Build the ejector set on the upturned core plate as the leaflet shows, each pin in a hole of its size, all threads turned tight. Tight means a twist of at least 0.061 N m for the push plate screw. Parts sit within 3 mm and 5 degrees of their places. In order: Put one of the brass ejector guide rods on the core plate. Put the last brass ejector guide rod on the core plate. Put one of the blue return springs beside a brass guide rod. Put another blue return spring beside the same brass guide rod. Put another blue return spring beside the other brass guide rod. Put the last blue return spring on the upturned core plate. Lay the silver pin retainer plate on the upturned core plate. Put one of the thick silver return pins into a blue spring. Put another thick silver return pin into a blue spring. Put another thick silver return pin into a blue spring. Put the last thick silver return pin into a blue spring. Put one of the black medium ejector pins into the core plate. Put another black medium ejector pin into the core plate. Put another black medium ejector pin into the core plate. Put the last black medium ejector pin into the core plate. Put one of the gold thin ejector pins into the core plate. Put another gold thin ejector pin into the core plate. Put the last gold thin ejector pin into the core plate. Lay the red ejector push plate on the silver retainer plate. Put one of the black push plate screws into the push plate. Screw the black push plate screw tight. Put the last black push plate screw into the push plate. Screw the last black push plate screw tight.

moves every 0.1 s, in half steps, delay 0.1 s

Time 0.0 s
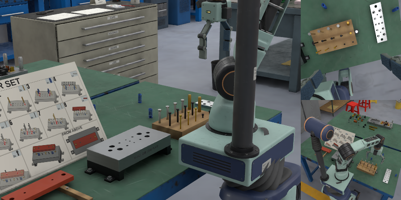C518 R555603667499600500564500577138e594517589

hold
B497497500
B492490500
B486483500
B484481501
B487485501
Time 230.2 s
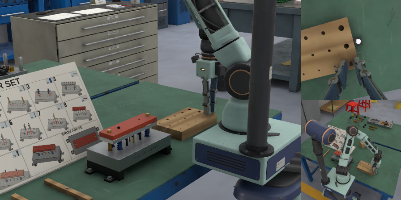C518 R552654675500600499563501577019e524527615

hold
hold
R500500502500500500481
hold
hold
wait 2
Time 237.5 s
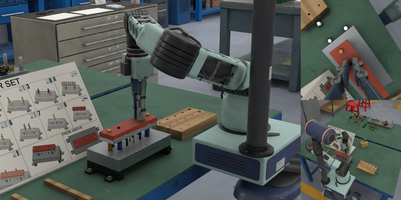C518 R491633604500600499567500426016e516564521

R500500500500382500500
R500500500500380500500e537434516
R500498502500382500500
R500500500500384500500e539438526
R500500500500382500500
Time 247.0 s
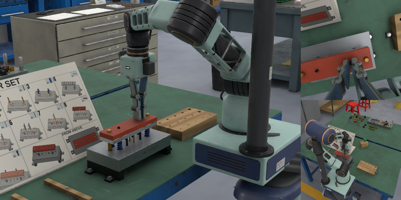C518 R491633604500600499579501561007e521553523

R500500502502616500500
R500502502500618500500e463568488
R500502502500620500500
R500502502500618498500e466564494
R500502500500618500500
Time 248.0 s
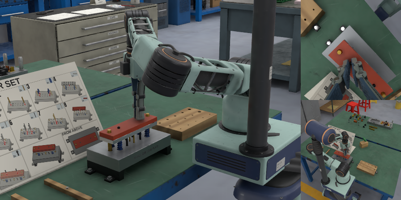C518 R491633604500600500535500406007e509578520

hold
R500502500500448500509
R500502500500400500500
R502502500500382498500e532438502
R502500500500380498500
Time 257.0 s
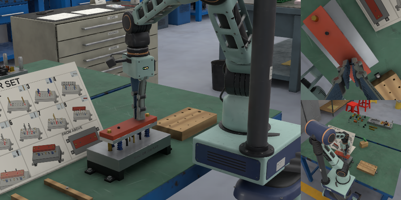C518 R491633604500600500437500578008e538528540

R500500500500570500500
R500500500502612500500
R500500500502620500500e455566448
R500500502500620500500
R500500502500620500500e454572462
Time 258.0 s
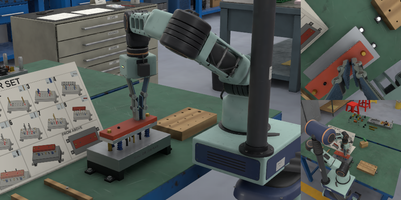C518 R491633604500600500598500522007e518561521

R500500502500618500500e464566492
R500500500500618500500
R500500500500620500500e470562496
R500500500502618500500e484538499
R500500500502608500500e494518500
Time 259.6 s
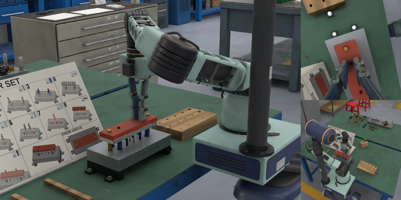C518 R490633605500600499587500451016e515565521

R500498500500380500500e533438512
R500500500500382500500
R500500500502382500500
R502498500502384500500e539438524
R502498500500382500500
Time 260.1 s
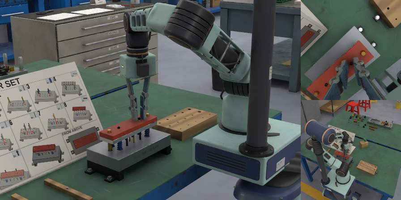C518 R491633604500600500581501558016e525547526

R500500500500382498500e540436536
R500500500500382500500
R500500500500384500500e544440546
R500500502500382500492e540446548
R498500500502382500500e525470529
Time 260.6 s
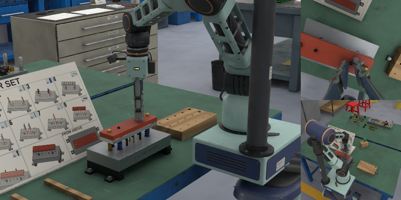C518 R491633605500600499484501599016e536530538

R498498500500396500500e511488511
R500500500500480500500
R500498502500570500500
R500498502502612500500
R500500500502622500500
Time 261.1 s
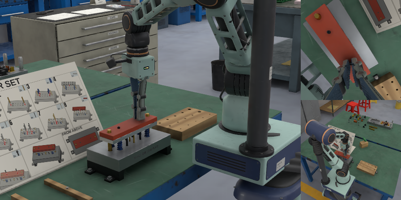C518 R491633604500600499466501594007e533535533

R500500500502620500500e454570452
R500500500500620500500
R500500500500622500500e456572466
R500500500500620500500
R500500500502618500500e461572476
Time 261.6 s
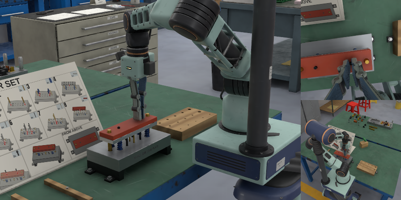C518 R491633604500600499572501570007e521553523

R500500500502616500500
R500502500500618500500e465566488
R500502500500618500500
R500502500500618500500e466566496
R500502500500618500500
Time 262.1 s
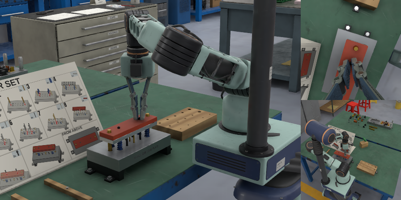C518 R491633604500600500594500467007e512571520

R500502500500620500500e484534499
R500502500500610500500
R500502500500568500500
R500502500502524498500e500504500
hold
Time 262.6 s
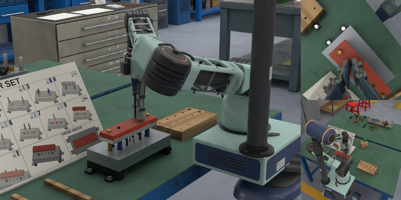C518 R491633604500600499537500407007e509578520

hold
R500502500500450500509
R500500500498400500500e524448499
R500500500498380500500
R500500502500380500500e530440506
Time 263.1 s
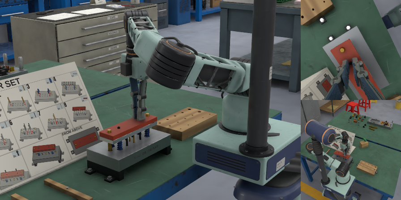C518 R491633604500600499574499433016e513568520

R500500500500380500500
R500500500500380500500e536438510
R500498500500382500500
R500498500500382500500e537436518
R500500500500382500500
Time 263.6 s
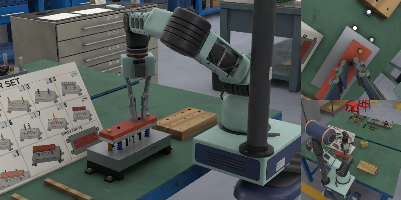C518 R490633605500600499592500538016e523550524

R500500500500382500500e540436530
R502500500500382500500
R500498500500382500500e544436540
R500498500500382500500
R500500500502384500491e542446546
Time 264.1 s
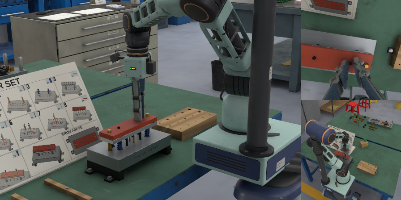C518 R491633605500600499505501600016e535532536

R500500500500382500500e525470527
R500500500500398500500e509490511
R500500500500482500500
R500500500502572500500
R500500500502612500500
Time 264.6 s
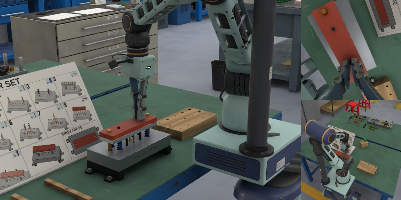C518 R491633604500600499448501585007e535532536

R500500500500618500500
R500500502500620500496e452568455
R500500500502618500500
R500500500502618500500e458572464
R500500502500618500508
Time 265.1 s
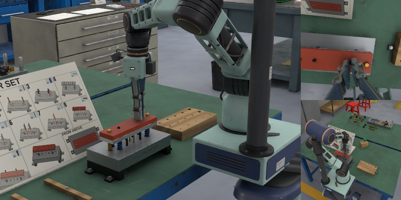C518 R491633604500600500553500585006e524550524

R500500502500618500500e459570480
R500500502500618500500
R500500502502618500500e465568486
R500500500502618500500
R500500500502620500500e468568494
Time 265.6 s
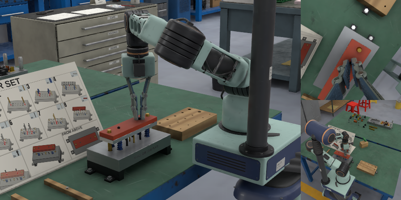C518 R491633604500600499599500488007e514567520

R500502502500618500500
R500502502500618500500e480542499
R500502500500610500500e492520500
R500502500500570500500
hold
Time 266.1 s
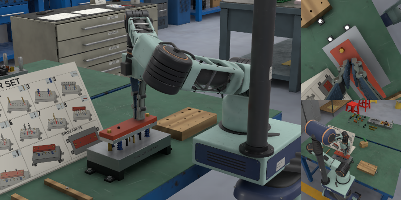C518 R491633604500600499539500408007e509577520

hold
hold
R500500500500450500510
R500500500500400500509
R500500500500382500500e530440502
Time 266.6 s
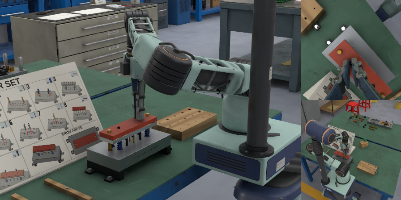C518 R490633604500600500557500418009e512571520

R502500500500380498500
R500500500500380500500e534438508
R500500500500382500500
R500500500500382500500e535438514
R500498500500380500500
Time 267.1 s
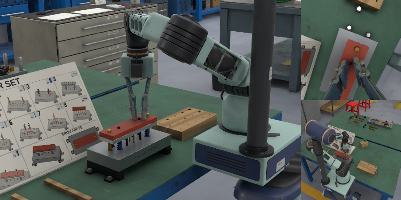C518 R491633604500600499599500517016e521554523

R500498502500382500500e539436524
R500500500500382500500
R500500500500384500500
R500500500500382500500e544436540
R500500500502380500500
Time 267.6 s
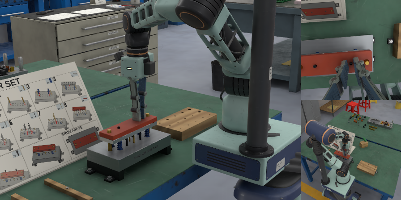C518 R491633605500600499528501596016e532536533

R500498500502384500491e542446546
R502498500500382500500e525468529
R500500500500398500500e507490510
R500500500500480500500
R500500500500570500500
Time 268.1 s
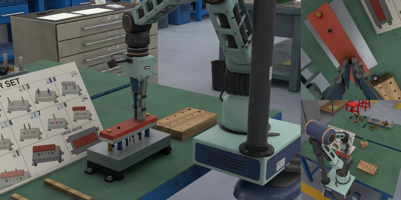C518 R491633604500600499436500577007e537529539

R500500500502610500500
R500500500502620500496
R498500500500618500500e452570455
R498500502500618500500
R500500502502618500508e458570466
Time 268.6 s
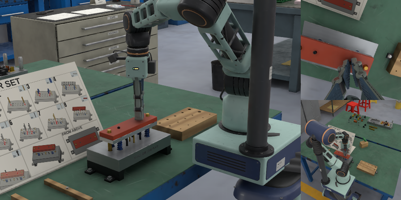C518 R491633604500600499533501594007e526546526

R500500502502620500500
R500500502500618500500e459570478
R500500502500616500500
R500502502502618500500
R500502502502620500500e467568488
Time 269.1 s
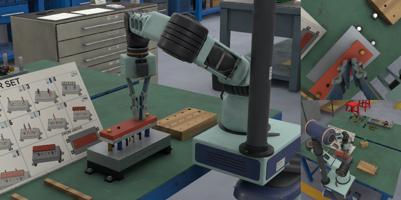C518 R491633604500600499599500511007e516564521

R500502502500620500500
R500502502500618500500e470562498
R500502500502618500500e482548497
R500502500502610498500e492522500
R500502500500570500500
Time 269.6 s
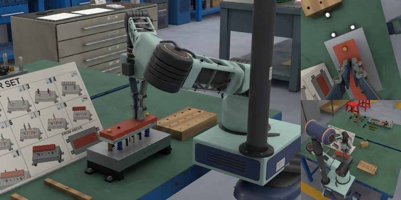C518 R490633604500600500554500416007e510577520

hold
hold
hold
R500500500500450500510
R500500500500400500509
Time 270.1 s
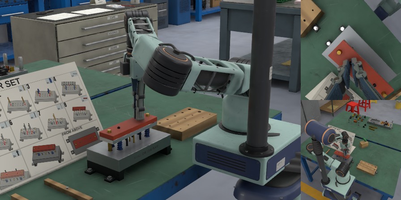C518 R490633604500600500535500406007e509577520

R502500500500382500500e528442503
R502500500500380498500
R500500500500382498500
R500500500500384500500e533438512
R500500500500382500500
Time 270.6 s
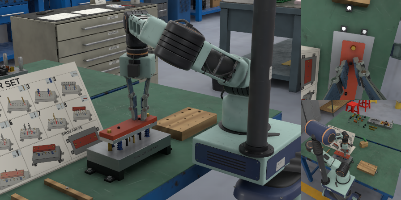C518 R491633604500600499600500495016e519557522

R500498500500382500500e537438520
R500498500500382500500
R500500500500382500500
R500500500500382500500e542436536
R500498502500380500500
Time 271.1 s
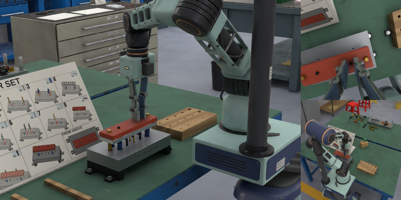C518 R491633604500600499549501587016e530539530

R500500500500382500500e544438548
R500500500500392500500
R500500500502432500500
R500498500502476500500
hold
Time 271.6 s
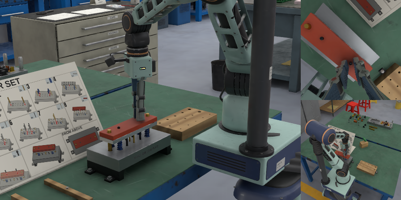C518 R491633605500600500465500594016e539528540

R500500500
R500500502500502500484
hold
hold
R500500500
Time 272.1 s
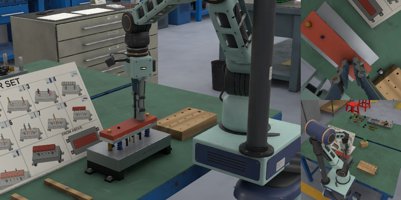C518 R491633604500600500465500594007e538528540

hold
hold
R500500502500504500500
R500500502500532500500
R500500502500564500500e472536462
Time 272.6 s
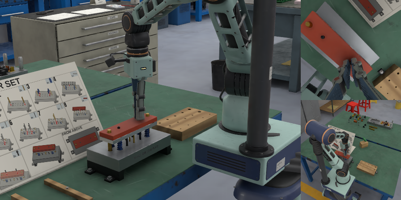C518 R491633604500600500469500595006e537529539

R500500500500580500500
R500500500500580500500
R500500502502580500500e470548464
R500500502502578500500
R500500502502568500500
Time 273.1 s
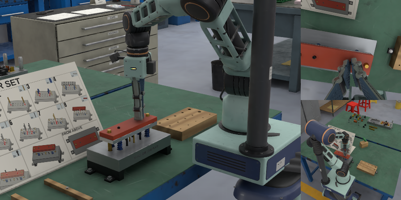C518 R491633604500600500540500592006e529541529

R500500502500556500500e477536479
R500500502500552500500
R500500502502552500500
R500500502502550500500
R500500502500550500500
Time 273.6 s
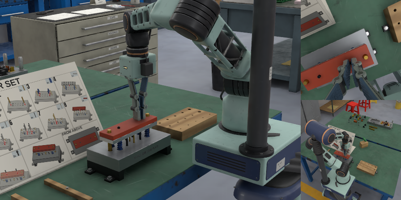C518 R491633604500600500581500558006e524549525

R500500502500548500500e481532487
R500500502500548500500
R500500502502536500500
R500500502502524500500
R500500502500518500500
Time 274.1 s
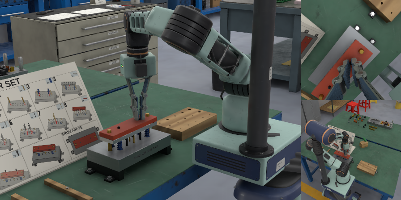C518 R491633604500600500598500522006e520556522

R500500502500516500500
R500500502500516500500
R500500502500518500500
R500500502502530500500
R500500500502542500500e486530491
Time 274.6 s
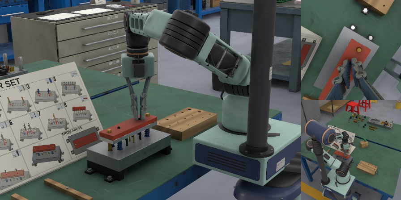C518 R491633604500600499600500504006e519558522

R500500500500548500500
R500500502500550500500
R500500502500550500500
R500500500500552500500e484532495
R500500500500552500500
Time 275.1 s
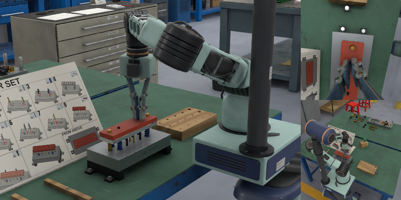C518 R491633604500600499591500458006e514566520

R500500500500550500500
R500500500502548500500
R500500500502548500500
R500500500500550500500e486530497
R500500500500552500500
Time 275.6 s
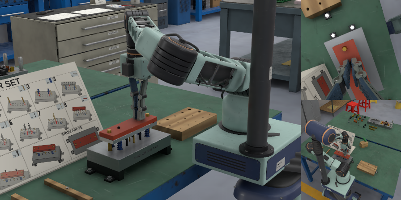C518 R491633604500600500562500421006e511574520

R500500500500550500500
R500500500500550500500
R500500500500550500500e500500500
R500500500500550500500e504492500
R500500500500498500500e500500500
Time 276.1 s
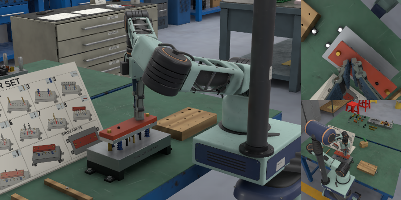C518 R491633604500600500518500402006e510576520

Re498504500
hold
hold
hold
R500500500500522500500e500500500
R500500500500542500500e506486500
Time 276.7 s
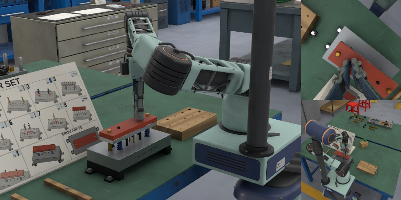C518 R491633604500600500521500402006e509577520

R500500500500532500500
hold
hold
R500500500500502500510
hold
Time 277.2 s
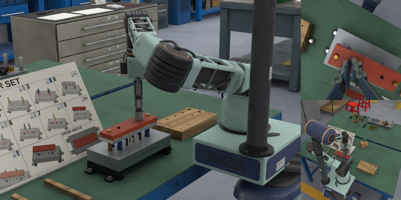C518 R491633605500600500503500400006e510575520

hold
hold
R500498500500500500540
R500490500500500500540
R500478500500500500538
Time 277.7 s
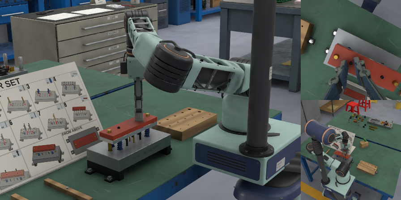C518 R491633605500600500502500400028e510575520

R500458500
R500438500e520448505
R500424500e530430510
R502416500e537424512
R500420500e539428514
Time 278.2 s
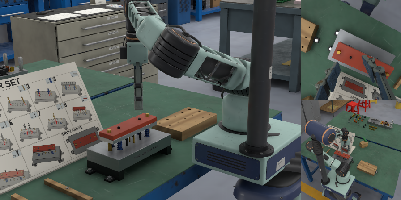C518 R491617605500600500502500400060e516561522

R500430500e537438514
R500452500e531454512
R500472500e524468507
R500486500
hold
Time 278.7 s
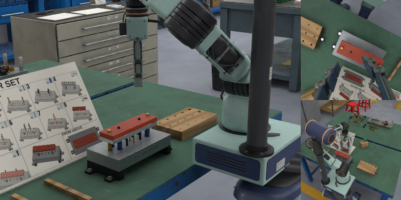C518 R491603605500600500502500400060e523549525

hold
hold
hold
hold
hold
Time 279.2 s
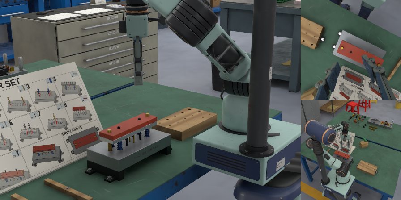C518 R491603605500600499502499400060e523549525

hold
hold
hold
hold
hold
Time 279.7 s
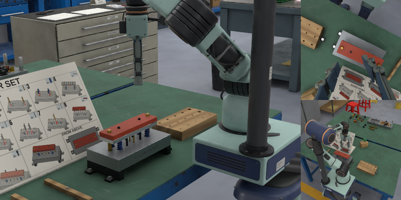C518 R491603605500600499502499400060e523549525

done
